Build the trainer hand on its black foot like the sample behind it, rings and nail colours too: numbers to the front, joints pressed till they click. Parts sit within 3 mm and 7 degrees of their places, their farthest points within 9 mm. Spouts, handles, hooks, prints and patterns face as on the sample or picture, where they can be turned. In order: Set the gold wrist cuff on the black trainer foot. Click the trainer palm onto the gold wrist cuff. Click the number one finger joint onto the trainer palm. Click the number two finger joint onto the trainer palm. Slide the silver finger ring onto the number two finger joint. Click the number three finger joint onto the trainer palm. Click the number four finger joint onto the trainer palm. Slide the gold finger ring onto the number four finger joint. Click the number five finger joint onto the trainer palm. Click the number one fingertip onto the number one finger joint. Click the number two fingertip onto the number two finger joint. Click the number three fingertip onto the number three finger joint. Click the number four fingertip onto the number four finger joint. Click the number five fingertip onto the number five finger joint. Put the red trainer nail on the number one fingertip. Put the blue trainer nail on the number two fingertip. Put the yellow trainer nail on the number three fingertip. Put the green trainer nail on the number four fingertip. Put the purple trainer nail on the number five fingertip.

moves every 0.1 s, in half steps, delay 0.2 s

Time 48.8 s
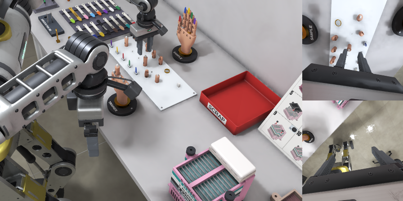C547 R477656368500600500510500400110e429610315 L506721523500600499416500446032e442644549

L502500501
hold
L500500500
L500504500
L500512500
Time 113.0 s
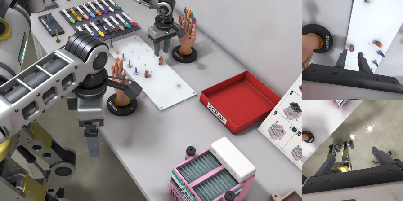C547 R477656368500600500510500400110e429610315 L523726528500600500416500445032e454651540

hold
hold
L500510500500502500500
L500524500
L500540500
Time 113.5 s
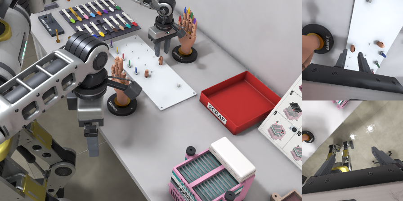C547 R477656368500600500510500400110e429610315 L523727528500600500416500446032e455651540

L500548500
L501544498
L501530498
L500514500
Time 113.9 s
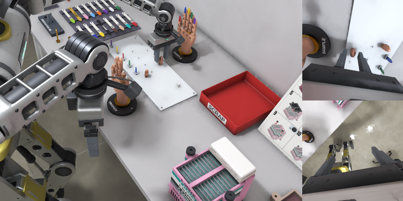C547 R477656368500600500510500400110e429610315 L523735528500600500416500446032e456655538

hold
hold
hold
L500498500500500500468
hold
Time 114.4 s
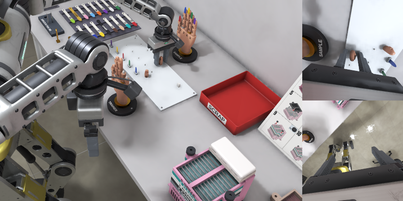C547 R477656368500600500510500400110e429610315 L523738528500600500416500446032e456657538

L500500500
hold
L500494500
L500484500
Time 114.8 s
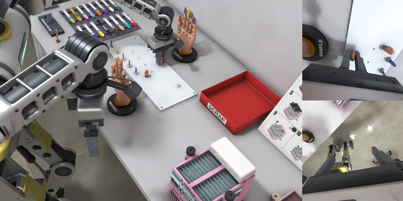C547 R477656368500600500510500400110e429610315 L523738528500600500416500446015e456657538

L499462497e493474507
L494438491e491462513
L486424474e483454515
L473422451
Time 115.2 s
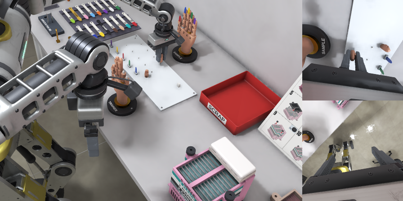C547 R477656368500600500510500400110e429610315 L523732528500600500416500446015e456654538

L461428433
L456434422
L455438420
L453440418
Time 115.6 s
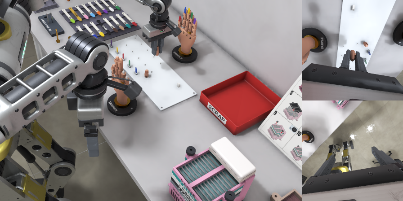C547 R477656368500600500510500400110e430609315 L516716516500600500416501446015e452645542

L453440418
L453440418
L453442418
L453442418e508462481
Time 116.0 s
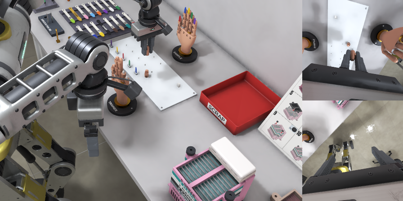C547 R477656368500600500510500400110e430609315 L506703499501600500416501446015e450639543

L453440418
L453440418
L456444422
L460454430
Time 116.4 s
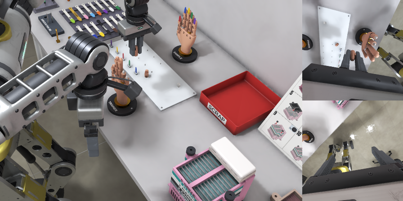C547 R477656368500600500510500400110e429610315 L496690481500600500416501446015e451631539

L471472447
L484498470
L493512488
L497510498
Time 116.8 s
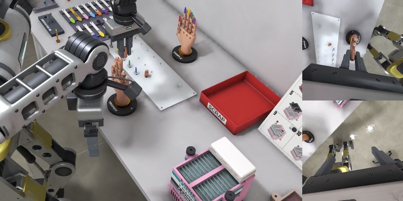C547 R477656368500600500510500400110e429610315 L488682468500600501416500446015e455625532

L500504500
hold
hold
hold
L500510500
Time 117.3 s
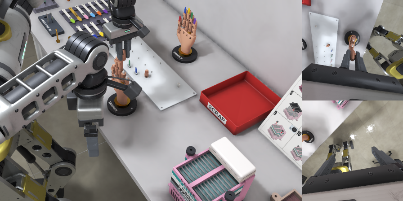C547 R477656368500600500510500400110e429610315 L488684468500600500416500446015e456625532

L500524500
L500544500500498500500
L500556500e509518501
L500550500e507514500
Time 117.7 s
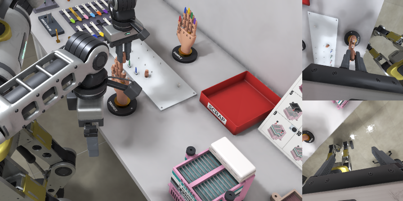C547 R477656368500600500510500400110e429610315 L488687468500600500416500446015e456626532

L500538500
L500530500
L498528499
L499532502
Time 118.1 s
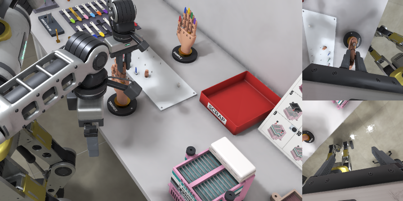C547 R477656368500600500510500400110e429610315 L488697467500600500416500445015e458630532

L499534502
L499530502
hold
hold
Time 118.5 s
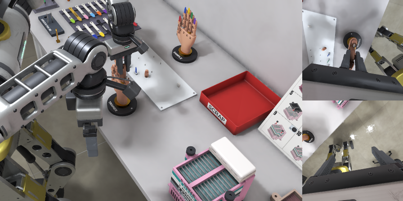C547 R477656368500600500510500401110e430610315 L488699467501600500416501445015e458631532

L499522502
L499512502
L499504502
L499496502
hold
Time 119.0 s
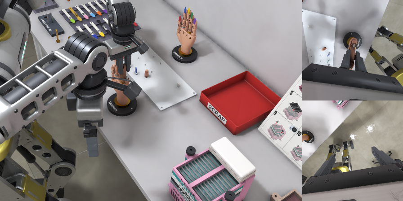C547 R477656368500600500510500400110e429610315 L488699467501600500416501445015e458631532

hold
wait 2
L498496499500500500517
hold
hold
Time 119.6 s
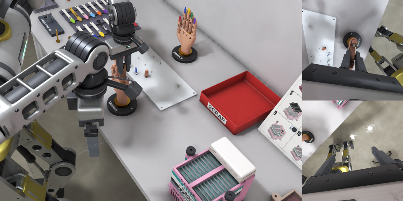C547 R477656368500600500510500400110e429610315 L488698468500600500416500445015e458631532

hold
L502494501
L500484500
L499466502
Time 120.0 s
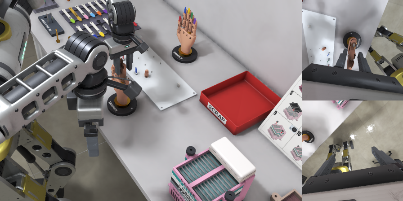C547 R477656368500600500510500400110e429610315 L488698467500600500416500445032e458631532

L502444504
L512440522500490500500
L528454552500470500500
L536488572499458502500e470500531
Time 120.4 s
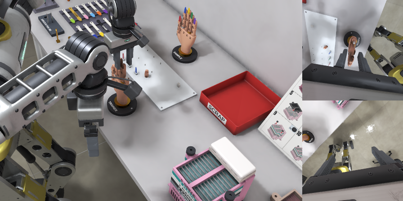C547 R477656368500600500510500400110e429610315 L488691468500600500416500445032e457628532

L538530576499458502500e476516529
L536564569500462500500
L531580562500464500500
L529584558501462498500
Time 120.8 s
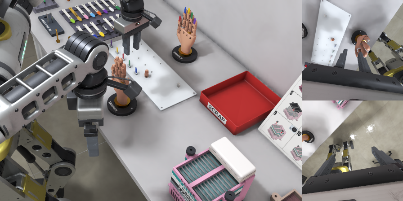C547 R477656368500600500510500400110e429610315 L495688481500600499433499426032e451628538

L527588557503460499500
L528588555500460500500
L528586555500462500500
L525580553500468500500e502528504
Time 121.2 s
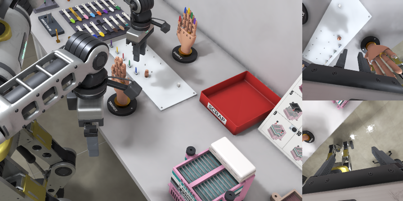C547 R477656368500600500510500400110e429610315 L501705494500600500457500410032e450637542

L523570544501474498500
L518554534501482498500
L512536522500490500500
L507518512
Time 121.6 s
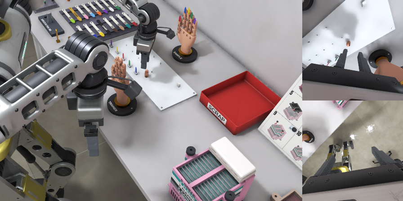C547 R477656368500600500510500401110e429610315 L507723505500600500480500402032e451644543

hold
L500500500501500498500
hold
hold
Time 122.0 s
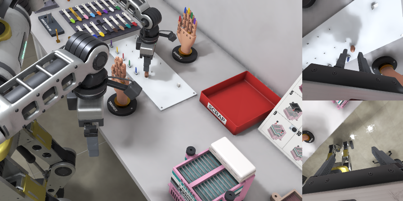C547 R477656368500600500510500400110e429610315 L509728508500600500484500401032e451646542

L500510500
L500522500500502500500
L500536500
L500544500
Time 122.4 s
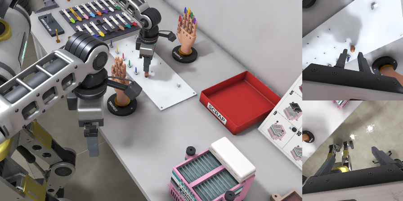C547 R477656368500600500510500400110e429610315 L509728508500600500485500401032e451646543

L500538500
L500526500
L500514500
L500504500500500500468
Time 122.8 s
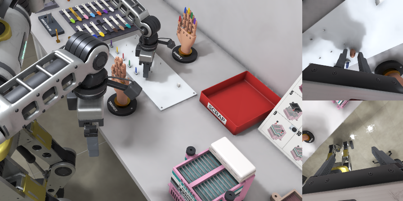C547 R477656368500600500510500400110e429610315 L509736508500600500484500401032e453650541

hold
hold
hold
L500498500
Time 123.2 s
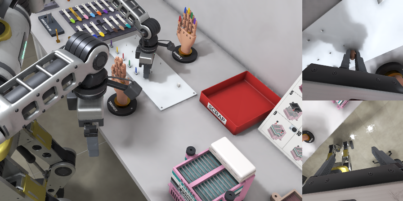C547 R477656368500600500510500400110e429610315 L509738508500600500484500401015e453651541

L500490500
L498476499
L497452493
L492432483500502500500
L487422462500514500500
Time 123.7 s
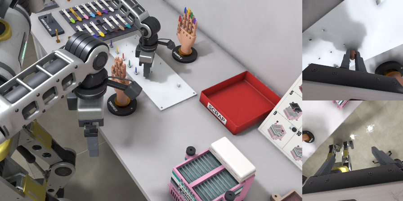C547 R477656368500600500510500400110e429610315 L508736508500600500484500401015e453650542

L478422442500528500500e498456496
L475422433500536500500
L472422431499540502500
L473424429499544502500
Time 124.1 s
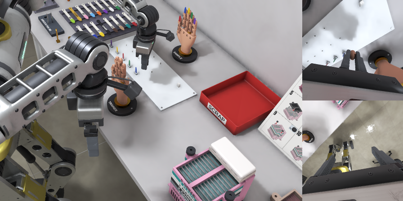C547 R477656368500600500510500400110e429610315 L506720500501600500473500404015e451642542

L473424429500546500500
L473422429502546501500
L472422431502544501500
L473422429499540502500
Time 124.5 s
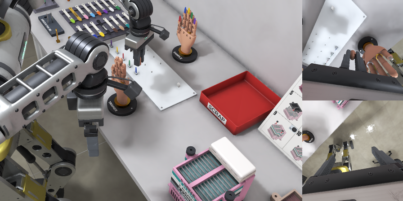C547 R477656368500600500510500400110e429610315 L500703485501600500444500417015e453635539

L473426432499536502500e516462465
L476450438500530500500e516466465
L481476449500522500500
L489502469
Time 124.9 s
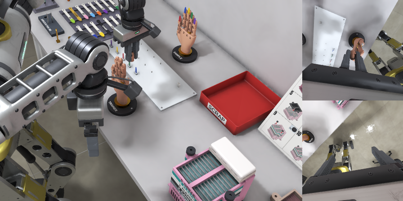C547 R477656368500600500510500400110e429610315 L494687470500600500422500437015e456627532

L496518488
hold
L500506500
hold
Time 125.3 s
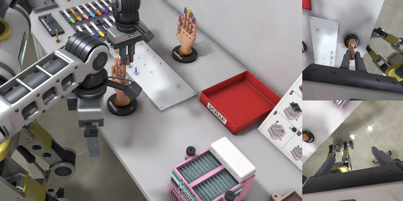C547 R477656368500600500510500400110e430609315 L491685463500600500416500445015e459625527

hold
L502512501
L502524501
L500542500
L500554500
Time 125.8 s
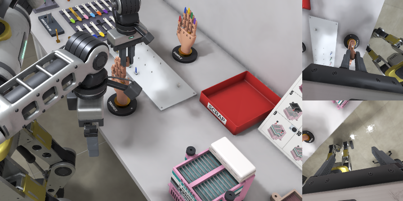C547 R477656368500600500510500400110e429609315 L491688463500600500416500445015e460626528

L500550500
L500538500
L500530500
L500528500
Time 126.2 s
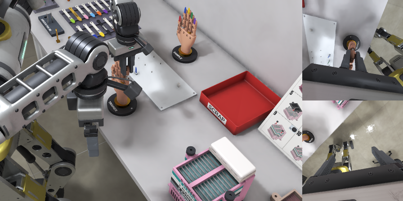C547 R477656368500600500510500400110e429609315 L491697463500600500416500445015e461630528

L499530502
L499532502
L499528502
hold
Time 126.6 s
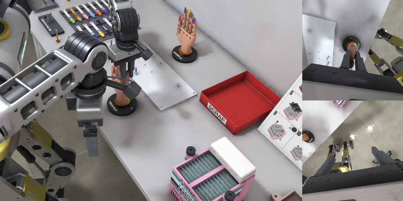C547 R477656368500600500510500401110e429609315 L491701463501600500416501445015e462632528

hold
L499520502
L499512502
L499504502e498496499
L499498502e498492499
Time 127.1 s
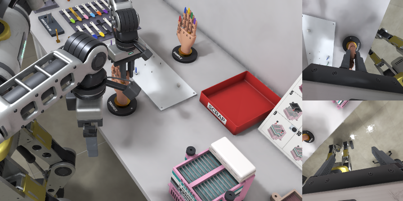C547 R477656368500600500510500400110e430610315 L491701463501600500416501445015e462632528

L499496502
hold
hold
L500496500500500500517
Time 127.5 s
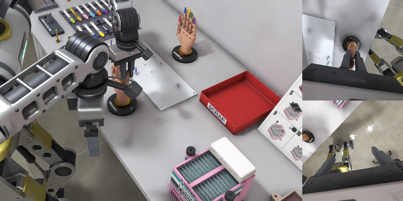C547 R477656368500600500510500400110e429609315 L491701463500600500416500445015e462631528

hold
hold
hold
L500500500
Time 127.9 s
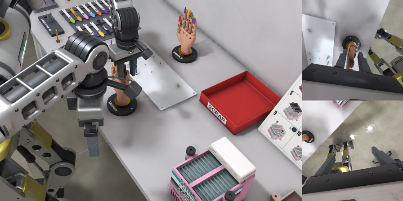C547 R477656368500600500510500400110e429609315 L491700463500600500416500445032e462631528

L500490500
L500476500
L500454500
L500436507
L496430531
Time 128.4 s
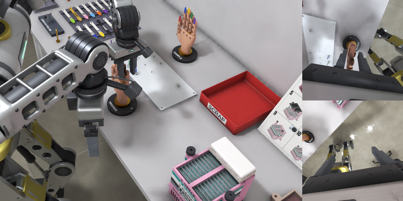C547 R477656368500600500510500400110e430609315 L491698463500600500416500445032e461630528

L494438559
L492466584
L491498597e439514563
L489530599
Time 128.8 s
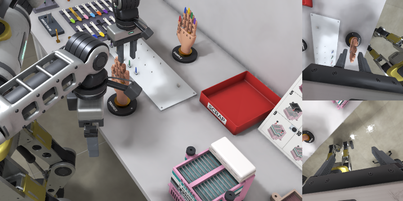C547 R477656368500600500510500400110e429609315 L490684470501600500416500445032e455626533

L489548592
L491564583502502501500
L494570578502502501484
L492572577
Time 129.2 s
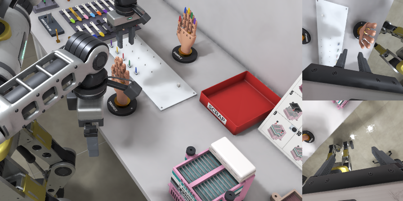C547 R477656368500600500510500400110e429610315 L488688490500600499416500445032e442631546

L492572577
L492572577
L492572577
L492572577
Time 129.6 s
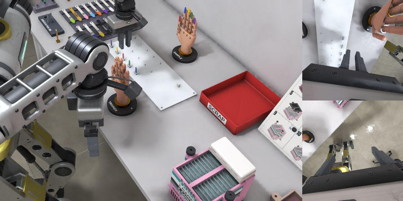C547 R477656368500600500510500400110e429610315 L487703507500600500416500446016e432641553

L493570575e469518511
L493562568
L496552557
L496538538
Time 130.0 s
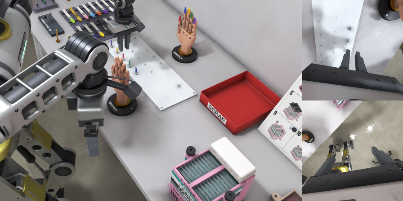C547 R477656368500600500510500400110e429609315 L485721525500600500416500446016e423647557

L497522522
L498510511
L499502504
hold
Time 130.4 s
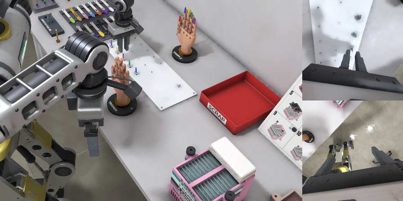C547 R477656368500600500510500400110e429609315 L484728532500600500416500446016e421649558

hold
L501506498
L501512498
L501520498
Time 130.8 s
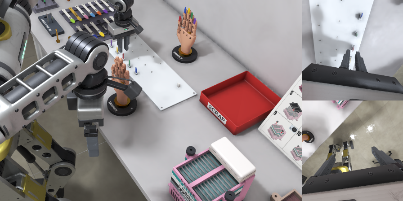C547 R477656368500600500510500400110e430609315 L484728533500600500416500446016e421649558

L498526499
L498524499
L500516500
L500508500
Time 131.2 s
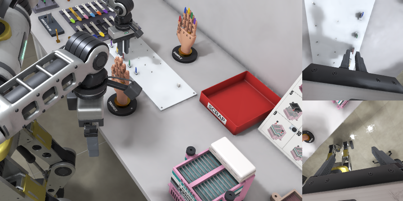C547 R477656368500600500510500400110e430609315 L484733532500600500416500446016e422650558

hold
hold
L500500500500500500484
hold
hold
